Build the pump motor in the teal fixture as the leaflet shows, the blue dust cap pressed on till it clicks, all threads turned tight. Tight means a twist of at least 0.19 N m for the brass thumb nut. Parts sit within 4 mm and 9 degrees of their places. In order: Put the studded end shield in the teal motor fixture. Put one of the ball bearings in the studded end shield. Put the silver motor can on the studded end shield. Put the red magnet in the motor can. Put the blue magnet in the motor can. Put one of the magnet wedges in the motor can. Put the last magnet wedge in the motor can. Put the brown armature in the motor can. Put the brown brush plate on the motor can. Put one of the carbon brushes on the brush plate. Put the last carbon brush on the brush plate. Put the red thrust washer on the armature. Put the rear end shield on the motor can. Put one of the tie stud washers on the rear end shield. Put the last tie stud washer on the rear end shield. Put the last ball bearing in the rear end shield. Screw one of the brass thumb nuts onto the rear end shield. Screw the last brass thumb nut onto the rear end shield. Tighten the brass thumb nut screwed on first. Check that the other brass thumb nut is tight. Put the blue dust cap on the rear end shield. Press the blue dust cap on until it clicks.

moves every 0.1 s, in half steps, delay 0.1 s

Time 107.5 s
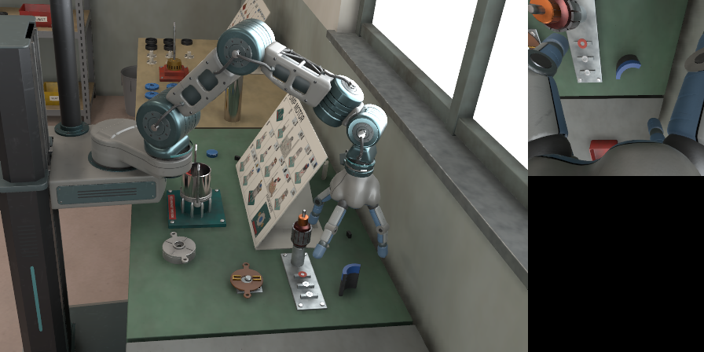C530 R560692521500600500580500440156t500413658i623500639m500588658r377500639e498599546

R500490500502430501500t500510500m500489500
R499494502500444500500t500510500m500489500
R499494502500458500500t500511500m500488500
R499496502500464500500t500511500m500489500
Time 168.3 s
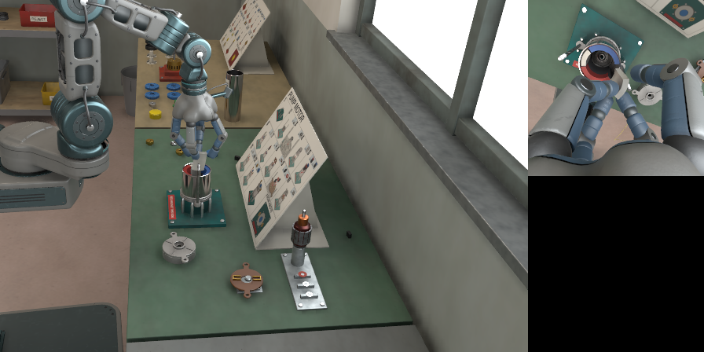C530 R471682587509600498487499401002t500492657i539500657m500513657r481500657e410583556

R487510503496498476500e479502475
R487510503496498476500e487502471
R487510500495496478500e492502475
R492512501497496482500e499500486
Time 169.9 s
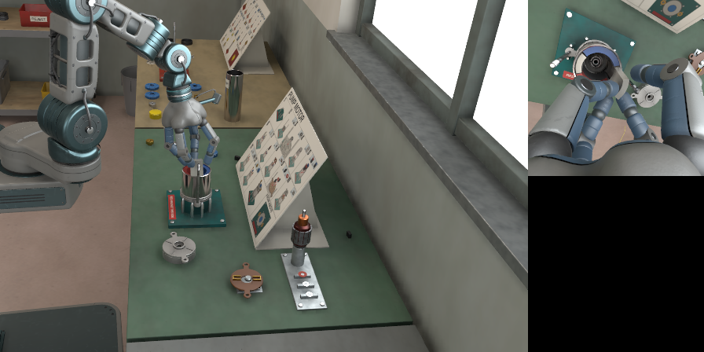C530 R469689587520597489478494403002t500493657i539500657m500514657r481500657e412584556

hold
R500500500
R500504500
R501512498500498500500
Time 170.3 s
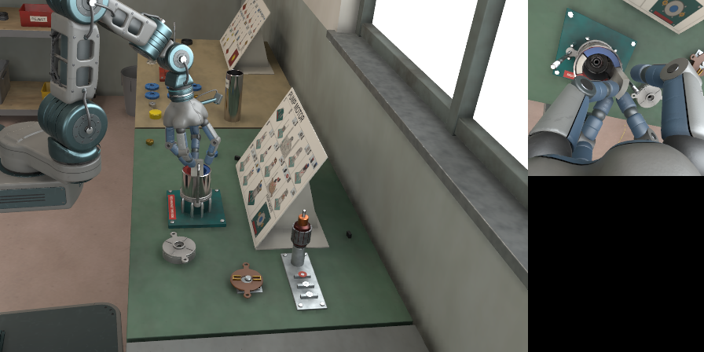C530 R469689587520597489478494403002t500493657i539500657m500514657r481500657e412584556

R501520498500494500500
R503524500500492500500
R501524498500494500500
R501522498
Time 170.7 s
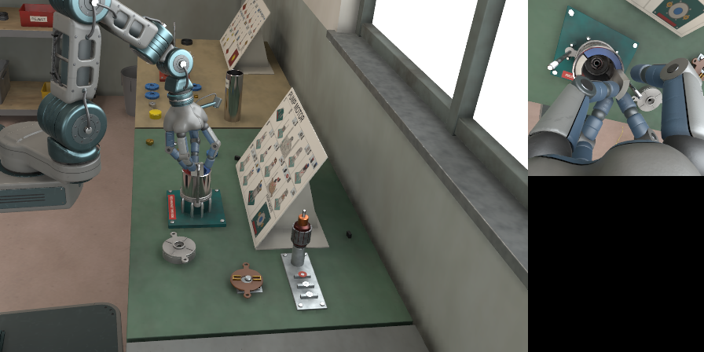C530 R469692587520597490482494402002t500493656i539500657m500514657r481500657e413584557

R503518500
hold
R503508500
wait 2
R504502501500500503500
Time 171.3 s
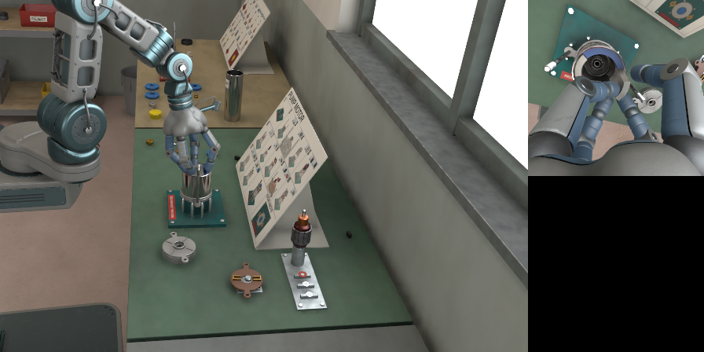C530 R469694587521597490483494402002t500494656i539500657m500515658r481500657e414584558

R504498501
R504494501500502503500
R504492501500502503500
R504492501500500503500
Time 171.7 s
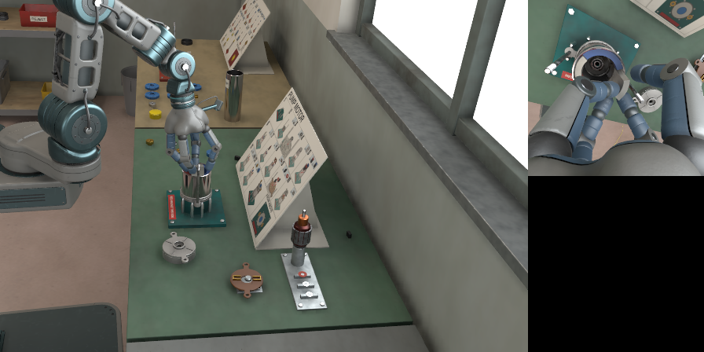C530 R470693587519598490482494402002t500494656i539500657m500515658r481500657e414584558

hold
R500500500
hold
hold
R500500500497498500500
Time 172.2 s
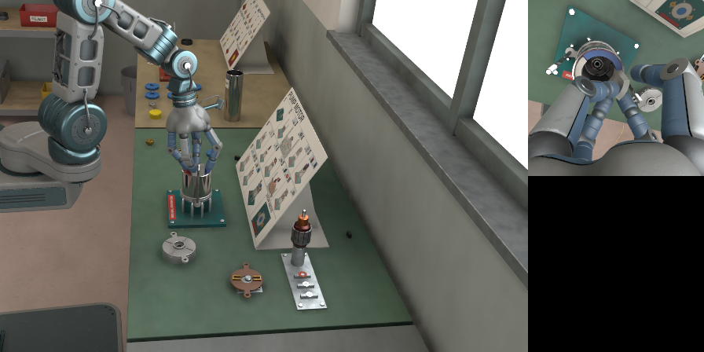C530 R470692587518598490482493402002t500494656i539500657m500515658r481500657e415584558

R500500500493496499500
R500500500491496498500
R498502499493496499500
R498506499496496499500
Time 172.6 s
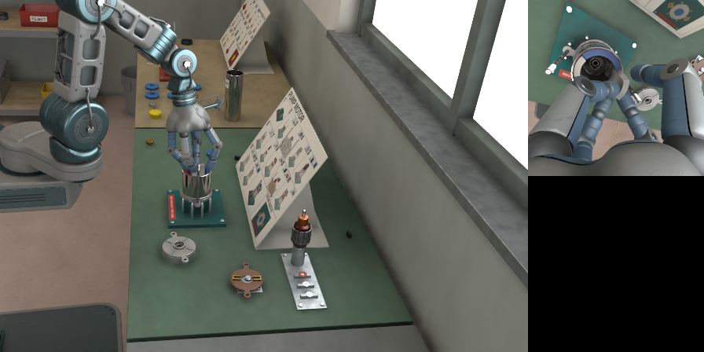C530 R470692587519597486485489402002t500494656i539500657m500515658r481500657e415584559

R498510499
R500512500
R500512500
R501508498
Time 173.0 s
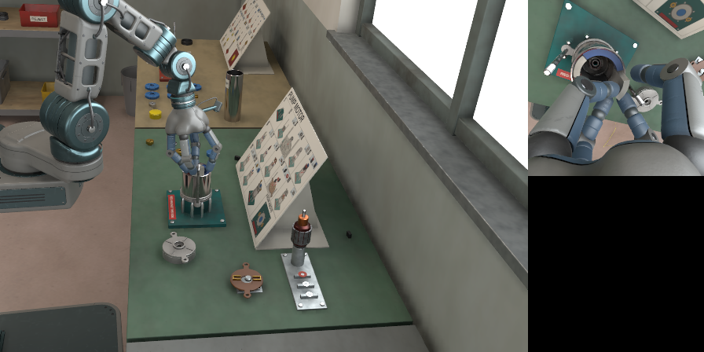C530 R470694587519597485486488402002t500494656i539500657m500515658r481500657e416585561

hold
hold
Rt500486501m500508499
Rt500487499
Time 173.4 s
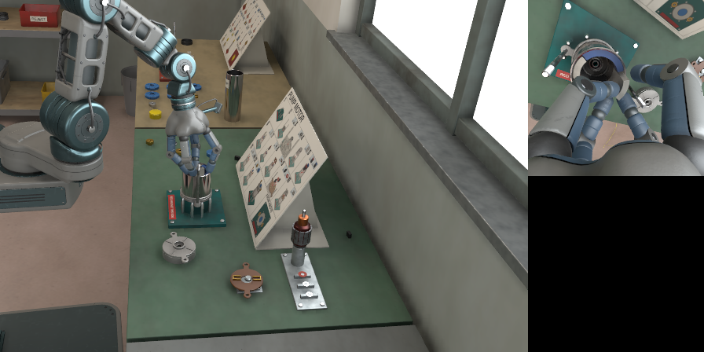C530 R470695587519597485486488402003t500493656i539500657m500515658r481500657e417585561

Rt500488498
Rt500494501m500507501
Rt500502502m500502501
Rt500504502m500499501
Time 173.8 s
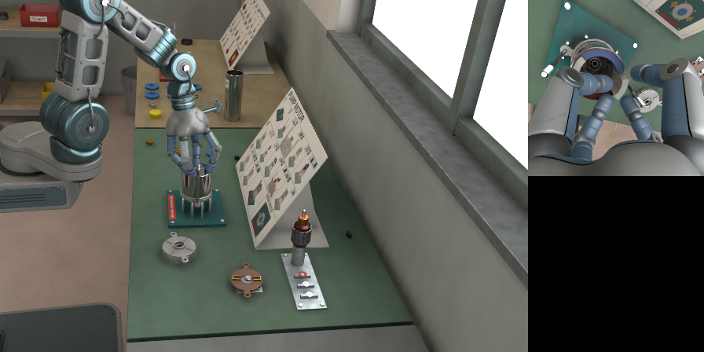C530 R470695587519597485486488402024t500480656i539500657m500523657r482500657e417585561

Rt500505501
Rt500503500
hold
hold
R497480500
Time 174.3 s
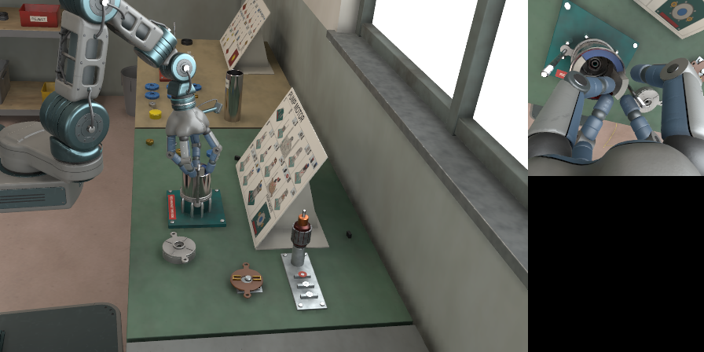C530 R470695587519597485486488402017t500485657i539500657m500522658r482500657e417585561

R496460499500500503500
R497460500504494508500
R500474503509486515500t500499500
R503480505512482517500m500501500
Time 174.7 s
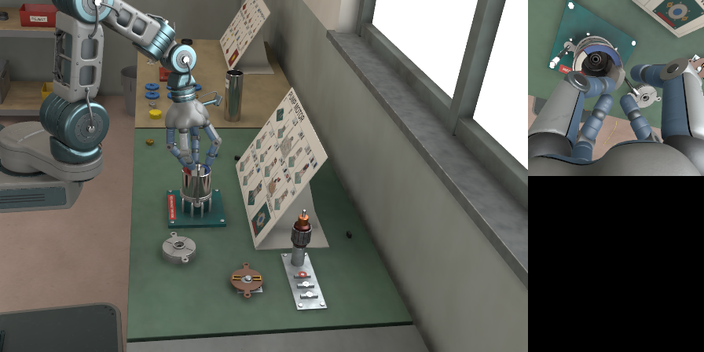C530 R469689587517598487488489401017t500485657i539500657m500521658r481500657e414584558

R505480504512480520500
R503480503512482520500
R503482503512484517500
R502488501507490511500
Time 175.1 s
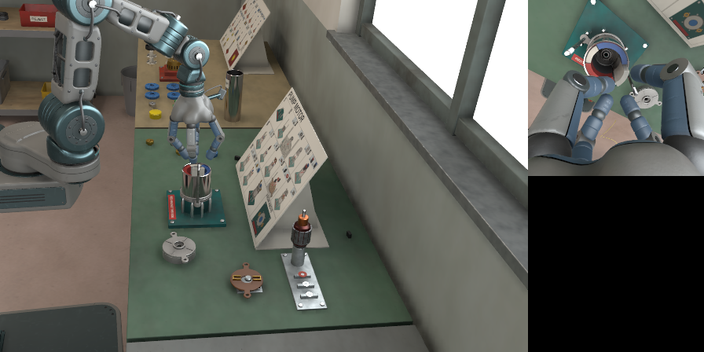C530 R469685588504600497503496400019t500484657i539500657m500522658r481500657e415584555

hold
hold
R500500500500500500500
Rt500489500i488500500m500504500r492500501
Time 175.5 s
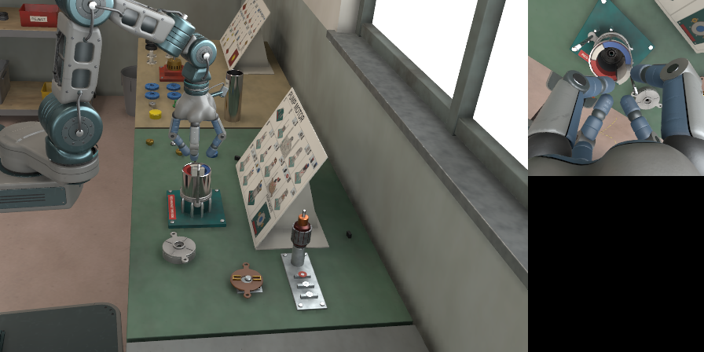C530 R469683589500600500507500400019t500484657i539500657m500522658r481500657e415584555

hold
hold
Rr497500500
hold
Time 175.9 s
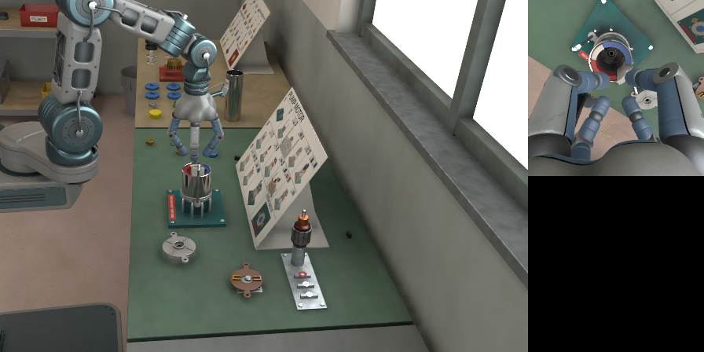C530 R469683589500600500507500400032t500474657i528500658m500526658r474500658e415584555

hold
R503490487
R506484474500502500500
R513500462
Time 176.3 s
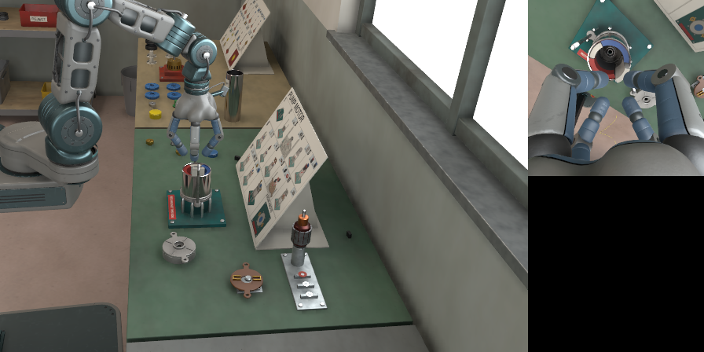C530 R470682587500600500507500400034t500473657i527500657m500526658r473500658e415584554

R520524462500500500500
R516538477500498500500
R506540492
R498536499
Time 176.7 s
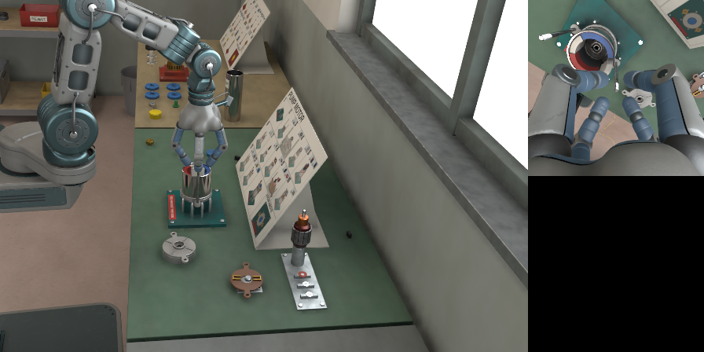C530 R473687581499600500507500400034t500473657i527500657m500526658r473500658e417585553

R498530499
R500526500
R500528500
R500526500
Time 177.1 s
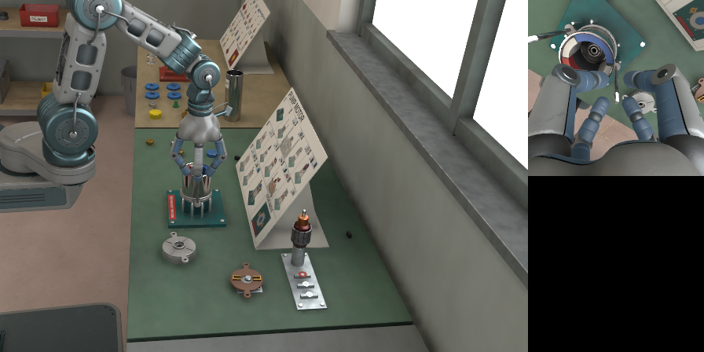C530 R473693581500600500508500400034t500473657i527500657m500526658r473500658e420586555

R500526500
R500526500
R498526499
R498526496t500497502
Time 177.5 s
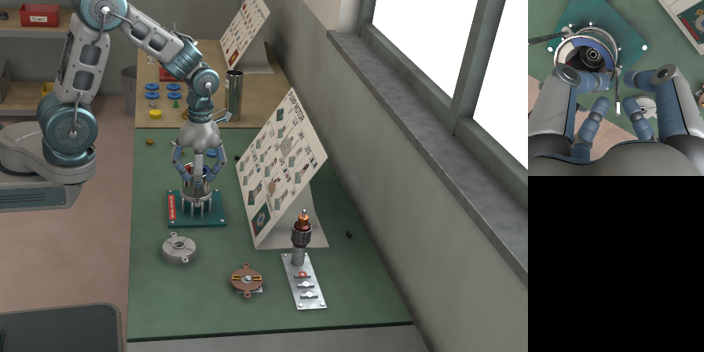C530 R473697582500600501508501400030t500477655i527500657m500526658r473500658e423586556

Rt500495504
Rt500493505
Rt500492506
R499518492t500490506
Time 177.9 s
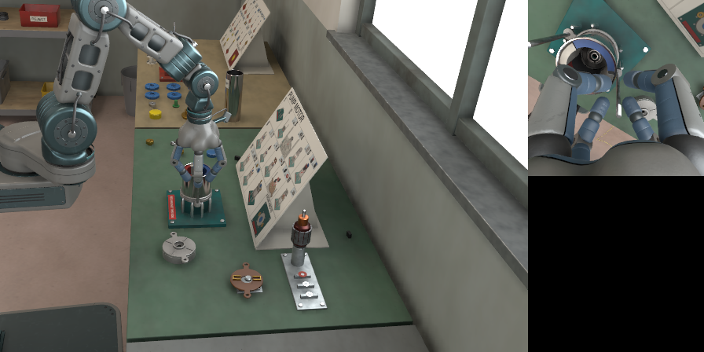C530 R473697582501600502508502400029t500479654i527500657m500526658r473500658e423586556

R501496493t500489506
R499470494
R500448500t500493503
R499438502t500502499
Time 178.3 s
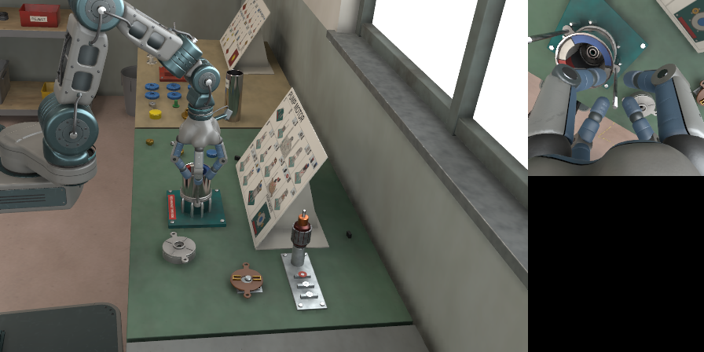C530 R473693581500600501507501400039t500468660i527500657m500526658r473500658e421586555

R500458500t500505497
hold
Rt500503498
hold
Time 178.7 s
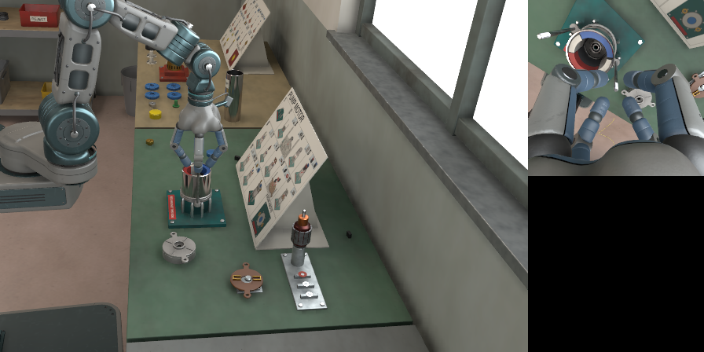C530 R473686581500600500507500400035t500473658i527500657m500526658r473500658e417585554

R502498501
R505484497
R512470492500498500500
R528470482500496500500
R547478471500492500500e520508491
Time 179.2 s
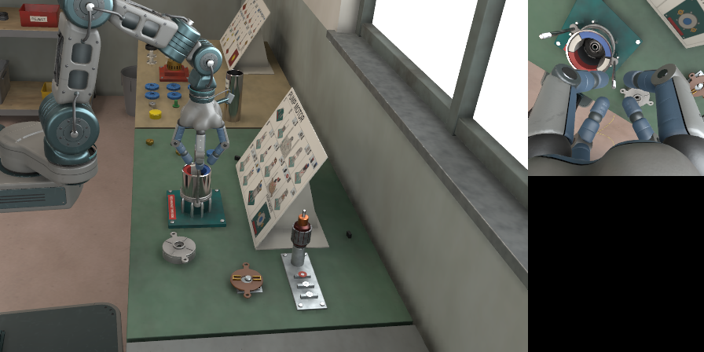C530 R474683580500600500508500400034t500473657i527500657m500526658r473500658e416584553

R568492455500490500500
R580504439500488500500
R587510434500488500500
R588512430500488500500
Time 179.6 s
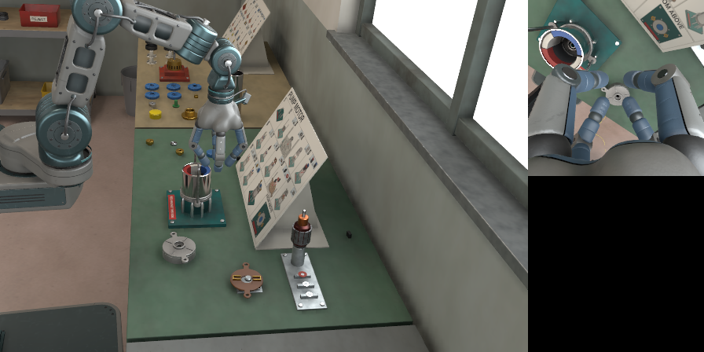C530 R487680571500600500515500401034t500473657i527500657m500526658r473500658e424587552

R585510427500488497500
R583510426500488497500
R581510426498488499500
R583508426498488499500
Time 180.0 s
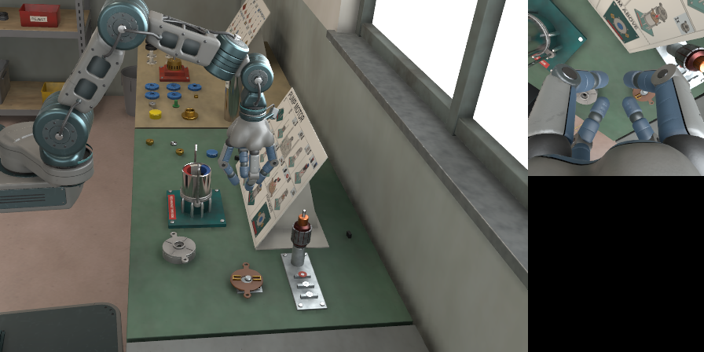C530 R503682557500600500523500403034t500473657i527500657m500526658r473500658e438593549

R587500434500484497500
R589490448500476497500
R582478472498464499500
R575472494498458499500
